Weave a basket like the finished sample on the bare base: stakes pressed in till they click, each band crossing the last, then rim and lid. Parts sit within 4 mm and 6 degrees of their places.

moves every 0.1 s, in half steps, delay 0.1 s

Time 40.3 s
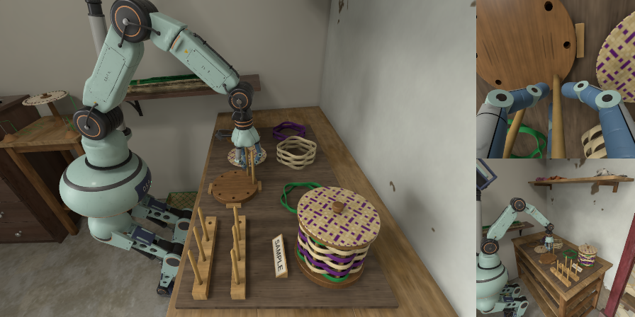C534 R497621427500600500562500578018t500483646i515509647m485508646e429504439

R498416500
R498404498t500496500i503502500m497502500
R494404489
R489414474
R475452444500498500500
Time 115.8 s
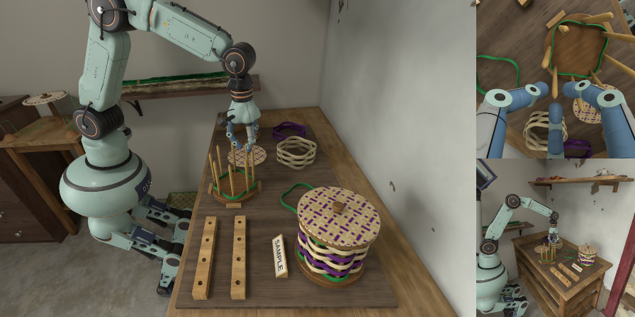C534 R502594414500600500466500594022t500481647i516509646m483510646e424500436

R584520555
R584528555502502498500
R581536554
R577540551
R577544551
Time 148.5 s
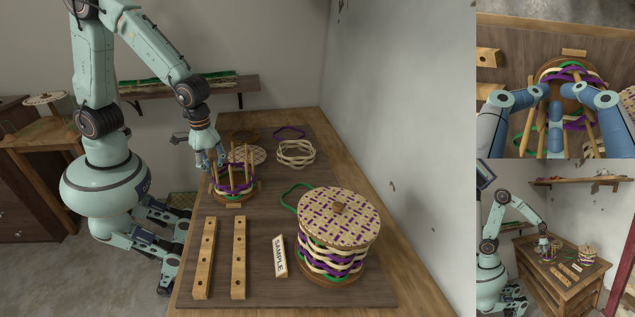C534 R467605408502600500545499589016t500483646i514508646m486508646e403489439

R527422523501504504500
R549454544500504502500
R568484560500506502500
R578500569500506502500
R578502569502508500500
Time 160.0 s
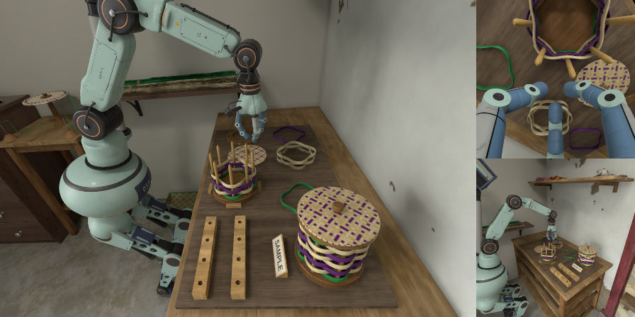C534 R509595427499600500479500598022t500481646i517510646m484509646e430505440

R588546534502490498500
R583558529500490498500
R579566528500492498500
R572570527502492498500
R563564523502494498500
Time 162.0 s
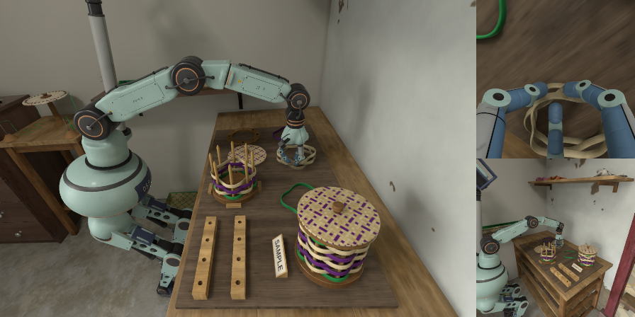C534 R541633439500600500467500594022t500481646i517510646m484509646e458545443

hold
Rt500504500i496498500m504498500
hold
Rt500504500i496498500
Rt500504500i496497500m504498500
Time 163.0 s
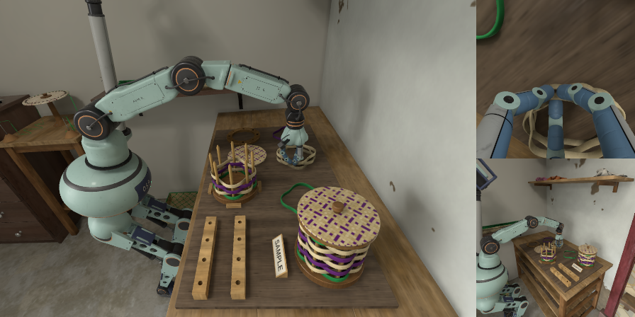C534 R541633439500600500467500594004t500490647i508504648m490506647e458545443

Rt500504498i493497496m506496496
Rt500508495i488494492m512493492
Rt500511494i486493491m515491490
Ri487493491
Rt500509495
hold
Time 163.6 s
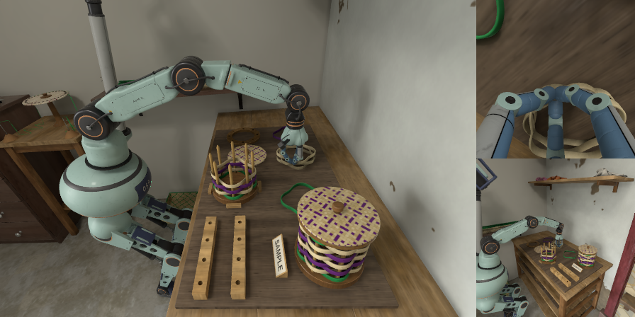C534 R541633439500600500467500594000t500492645i506502645m491505646e458545443

hold
R500490500
R498478498500502500500
R487462494500504500500
R473450489500508500500
R454440480500514498500
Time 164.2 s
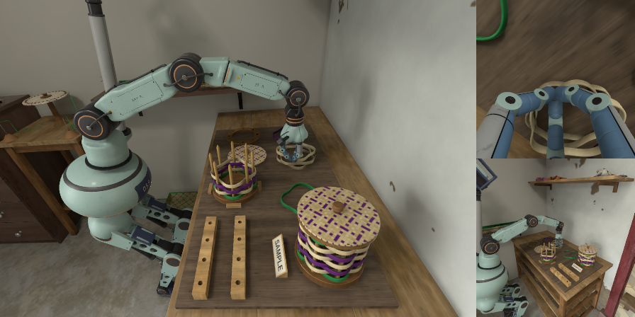C534 R539627438500600500469500595000t500492645i506502645m491505646e455537442

R436436473500520500500
R427434471500522500500
R429434471500520500500
R427434471500520500500
R425436467502522500500
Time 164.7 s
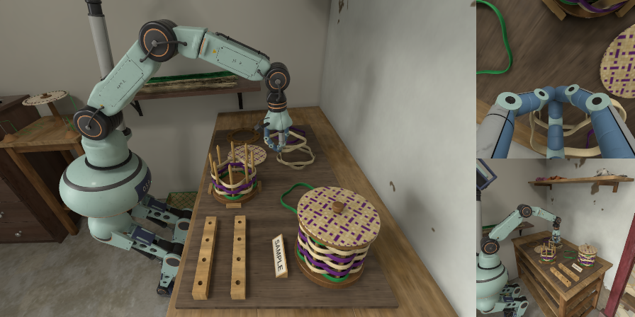C534 R522609431502600500487500599000t500492645i506502645m491505646e438512440

R423440468502524500500
R420446466500524500500
R416458465500526502500
R414470463502528502500
R409480460502528500500
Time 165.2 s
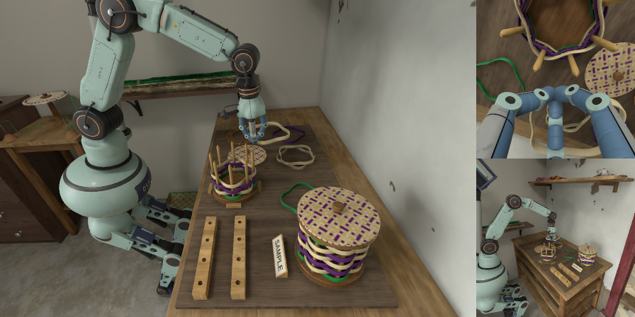C534 R499595422504600500511499599000t500492645i506502645m491505646e417495439

R407490461500528500500
R405496461500528500500i487495492
R409500462502526500500
R422502466502524500500
R436502472500520502500
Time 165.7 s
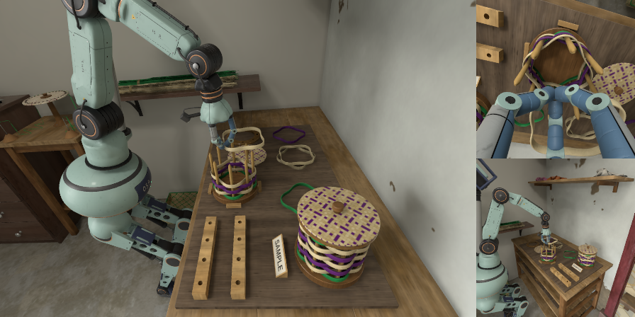C534 R474593411506600501536497593000t500492645i506502645m491505646e399487441

R460508483500512502500
R482512493500506500500
R495510497
R500504498498500502500
R500500500
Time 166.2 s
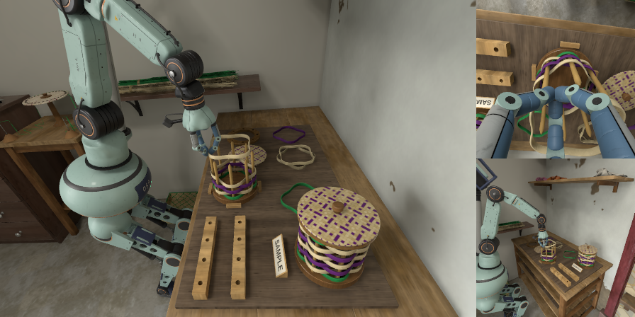C534 R466595408506600501544497590000t500492645i506502645m491505646e397486441

hold
hold
R500506502
R502514502
R502524500
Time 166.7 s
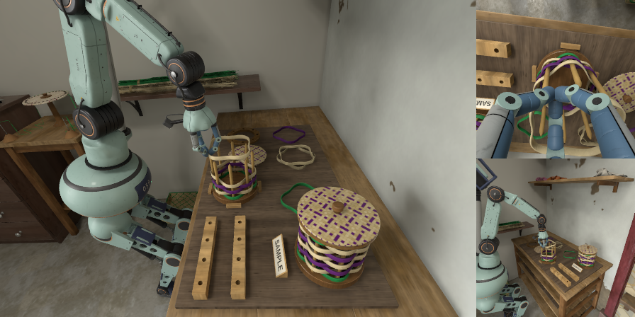C534 R467597408505600500544498590000t500492645i506502645m491505646e398486441

R500530500
R500534500
R500536500
R500544500
R500550500
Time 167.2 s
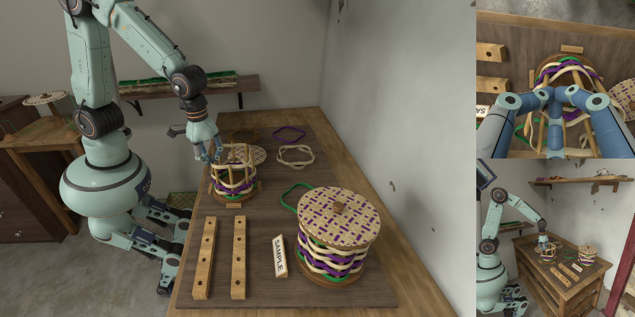C534 R467607408505600500544498590000t500492645i506502645m491505646e403489438

R500550500
R500544500
R500532500
R500518500t500507497i490496495m511494494
R500508500t500502499i497499498m504498498
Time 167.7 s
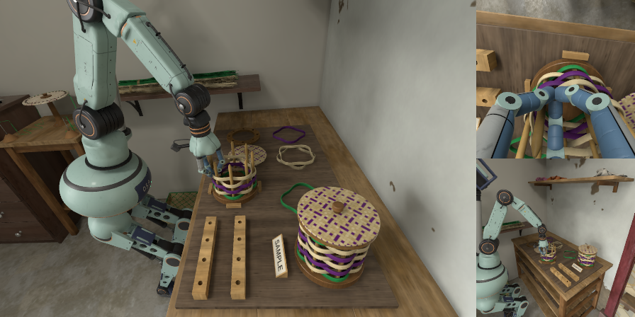C534 R467617408505600500544498590000t500492645i506502645m491505646e409491436

R500504500t500499500i501501500m499500500
Rt500497500i503502500m497501500
Rt500496500i504502500m497502500
Ri503502500
Rt500498500i503502500
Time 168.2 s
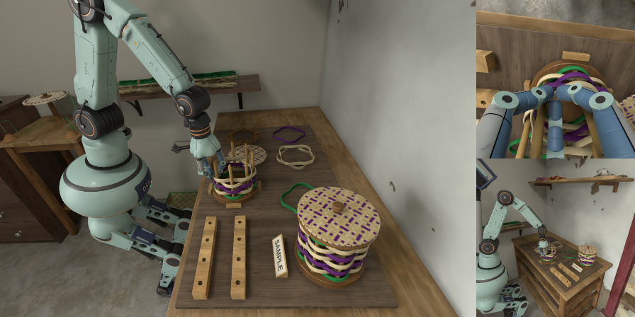C534 R467617408505600500544498590009t500488646i510505645m488507646e410492436

Rt500498501i503502501
Rt500497501i503502501m499500500
R500498500i502502501
R500490500
R500478500
R500458500500500502500
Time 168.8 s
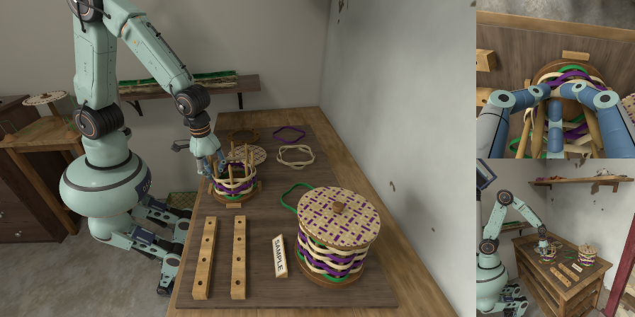C534 R467615408505600500544498590015t500484647i513507646m486507646e408491436

R500440500501500504500
R500420502499500506500
R506412509499498506500t500497500i503502500m497502500
R525434536501494504500
R545468565500490502500t500497500
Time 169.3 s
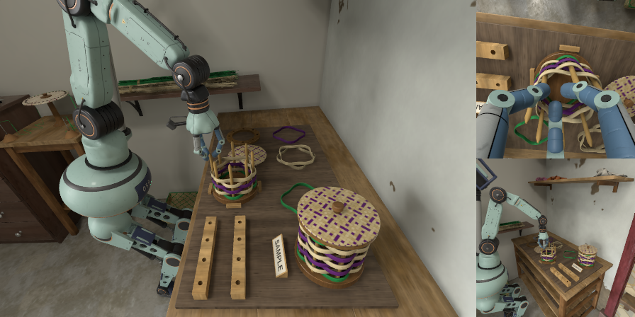C534 R469595412501600500542500591019t500482647i515508646m485509646e400487441

R556488581500486502500
R559496585500484502500
R561500586502484500500
R561502586502486500500
R559502585502486500500
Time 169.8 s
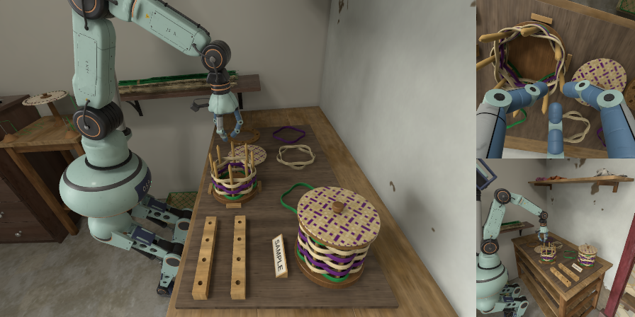C534 R485594435500600500529501596022t500481647i516509646m484509646e408490444

R558504583502486498500
R558508583502486498500
R558516583502486500500
R556526581502486500500
R556534581500486500500
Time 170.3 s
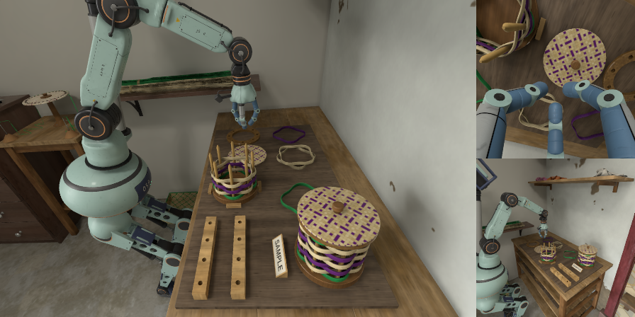C534 R501597458500600500516500599022t500481647i516509646m484509646e422498449

R553540577500486498500
R553546575502486498500
R553550573502488498500
R553550573502488500500
R553550573502486500500
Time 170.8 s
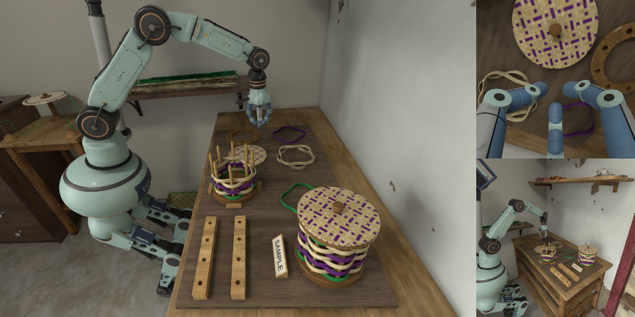C534 R516610479499600500503500600022t500481647i516509646m483509646e438513459

R552550572502488498500
R550550572500488498500
R548550572500488498500
R544544561502490498500
R535538546502492500500
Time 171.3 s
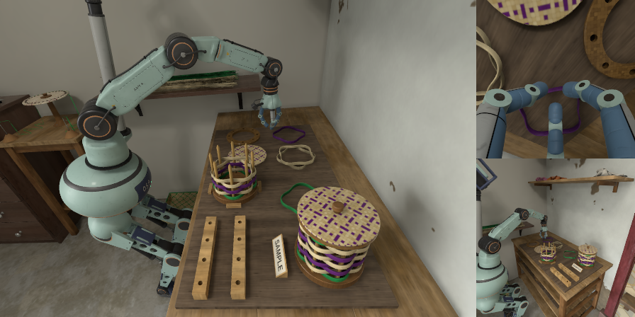C534 R529623498500600500492500600022t500481647i516509646m483509646e451535470

R519530527502494500500
R509522513
R503510504
hold
hold
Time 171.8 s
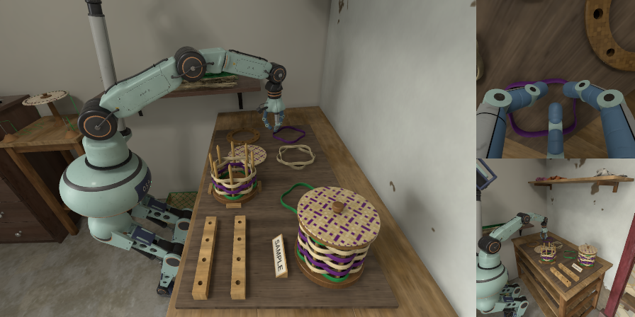C534 R532628502500600500489500599022t500481647i516509646m483509646e453542473

hold
R500510500
R500522500
R502538500500502500500
R502548500
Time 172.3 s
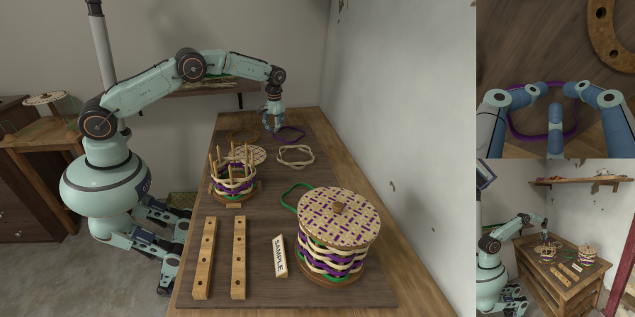C534 R532633502500600500490500599022t500481647i516509646m483509646e454545473

R500542502
R500528500
R500512500
hold
hold
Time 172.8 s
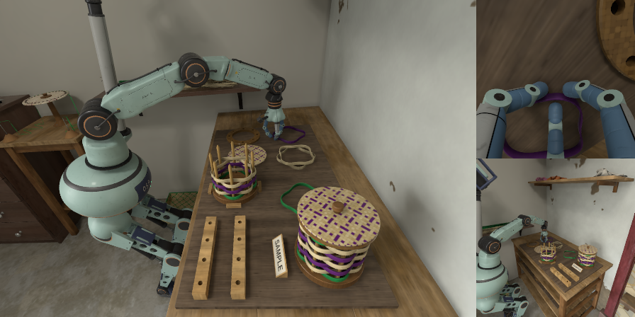C534 R532640502500600500490500600022t500481647i516509646m483509646e455548473

Rt500505500i496498500m504498500
hold
Rt500505500i496498500m504498500
Rt500505500i496498500m504498500
Rt500505500i496498500m504498500
Rt500505500i496497500m504497500
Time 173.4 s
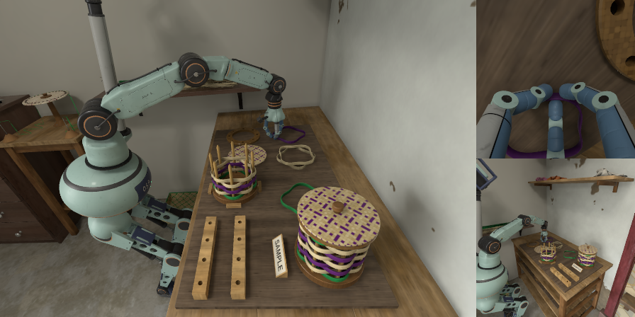C534 R532640502500600500490500600008t500489647i511506647m489506647e455548473

Rt500505500i496497500m505497500
Rt500501500i495497500m500500499
Ri495497499m500500499
Rt500505498i496498498m506496497
Rt500510496i491495494m513492494
Rt500513493i486493490m517490490
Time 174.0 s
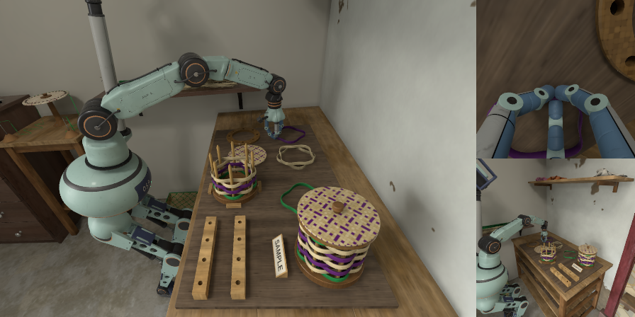C534 R532640502500600500490500600002t500492647i507503647m490506647e455548473

Rt500513493i486492490m517490490
hold
hold
R500492500
R498480498
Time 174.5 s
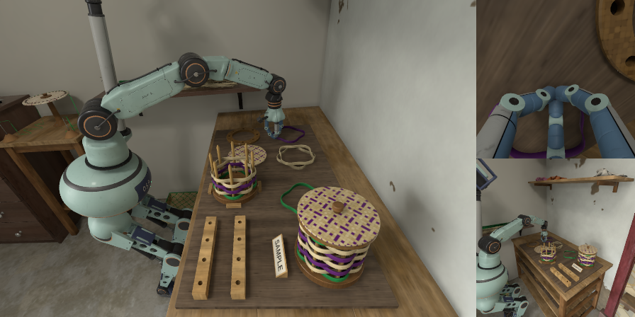C534 R532640502500600500490500600000t500493647i506503646m491505647e455547473

R492464489
R481452475
R467444455500500498500
R459442443
R453440436
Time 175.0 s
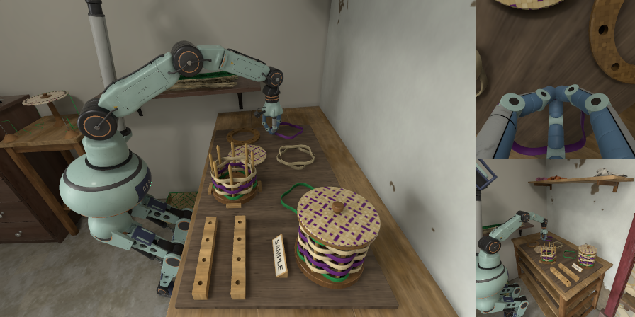C534 R527628495501600500490500600000t500493647i506503646m492506647e448529467

R451440434
R450440432500500500500
R451442434
R451440434
R453440434500500500500
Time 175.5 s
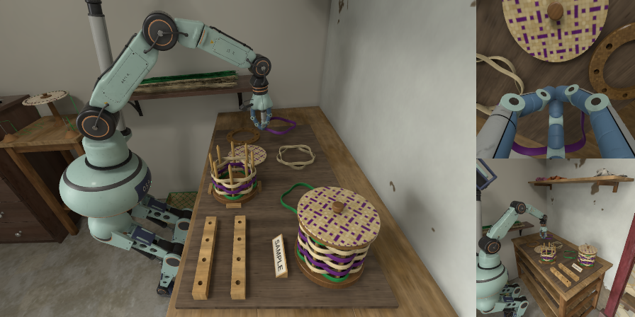C534 R513611476502600501490499599000t500493647i506503646m492506647e434508457

R452442432
R450446432
R448454430
R445460425500500500500
R442470421
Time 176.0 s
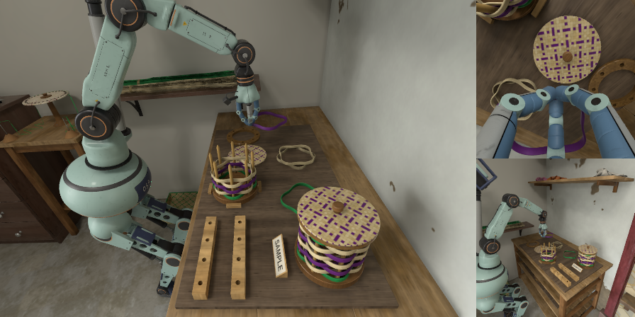C534 R499597457503600502490499599000t500493647i506503646m492506647e417495448

R442482421500500500500
R442492419
R442498417500500500500
R442500419
R440500420
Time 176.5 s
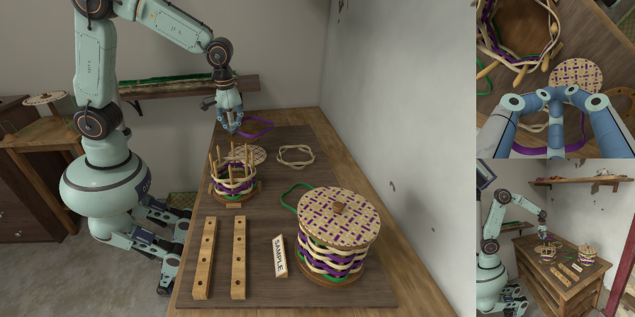C534 R483593435504600503490498599000t500493647i506503646m492506647e403488443

R442500419
R445500423500500500500
R450500430
R459502447
R476510468498500500500
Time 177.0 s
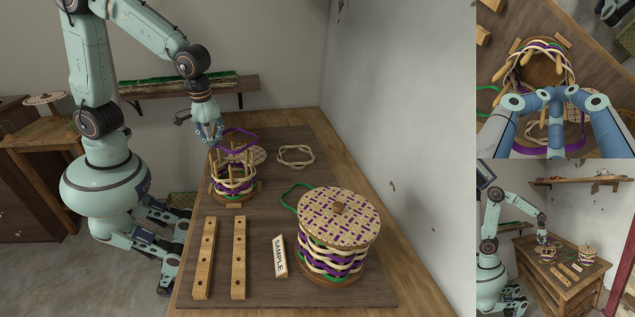C534 R468593414504600504490497599000t500493647i506503646m492506647e396486442

R491512483
R497508494
hold
R500500500
hold
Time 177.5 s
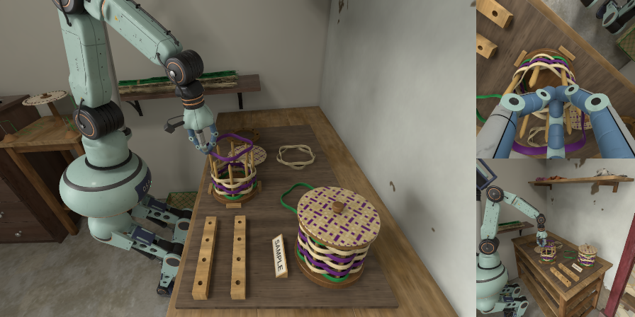C534 R465595411504600503490498599000t500493647i506503646m492506647e396486442

hold
R500504500500502500500
R502506500500504500500
R504512499500508498500
R504520499500508498500
R502528500500506500500
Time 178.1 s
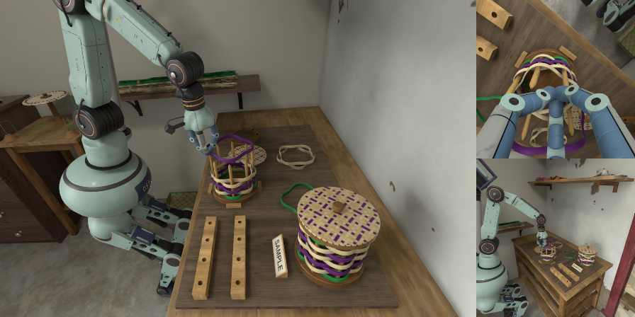C534 R466597411505600503494498600000t500493647i506503646m492506647e397486441

R502534500
R500538498
R500542498
R500544500
R500542500
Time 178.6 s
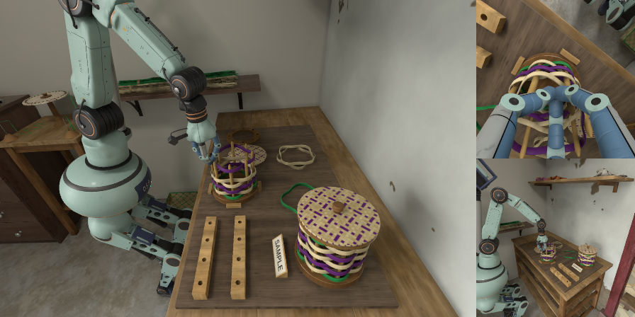C534 R466608411505600503496498600000t500493647i506503646m492506647e404489438

R500532500
R500520500t500509495i489495493m512492492
R500510500t500503499i496498498m504497498
R500504500t500499500i501500500m499501500
Rt500497500i503501500m498501500
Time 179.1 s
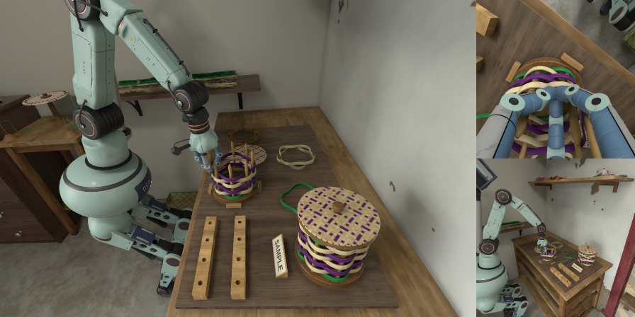C534 R466614411505600503496498600001t500492647i507503646m491506647e407490437

Rt500495500i504503500m496502500
Rt500493500i506504500m494503499
Ri505504500m496502499
Rm499500499
hold
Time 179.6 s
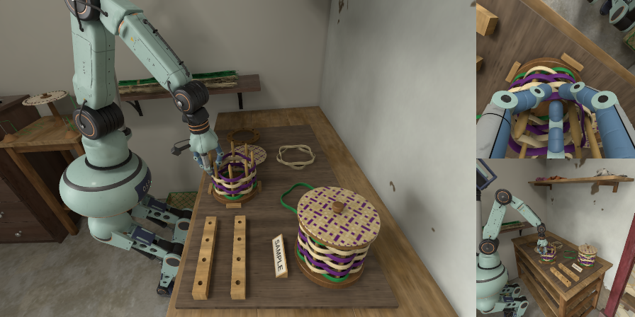C534 R466614411505600503496498600015t500485647i513507646m485509647e407490437

Rm501499500
R500494500
R500484500
R500464500498500502500
R500446502499500504500t500497499i502502500m497501500
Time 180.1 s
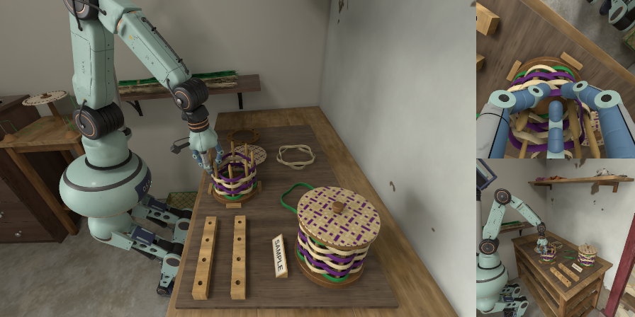C534 R466610411504600502496498600016t500484647i514508646m486508646e405489438

R505428505497500505500
R514418510497502507500
R539440523499508504500t500499500
R569474540500516502500i501500500
R585496549500518502500
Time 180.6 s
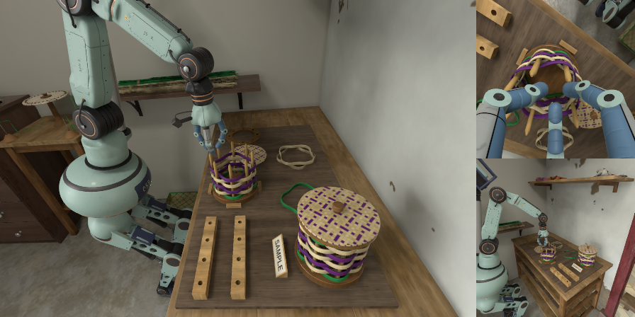C534 R474594416501600500503500600021t500481646i516509646m483509646e402488441

R587500553500518502500
R585500551500518500500
R585502551502518498500
R585510551502518498500
R583518549502518500500
